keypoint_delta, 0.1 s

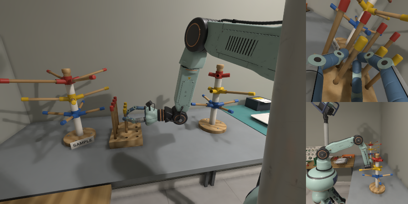R -131 282 610, -100 3 3, 3 0 100, 14, tips 0 -26 148, 8 5 147, -9 5 147. Base. Camera 401, -1 33 95, 100 2 0

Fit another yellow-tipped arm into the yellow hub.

R500500500500500505500500496t500503501i500500500m500500500 B500500500
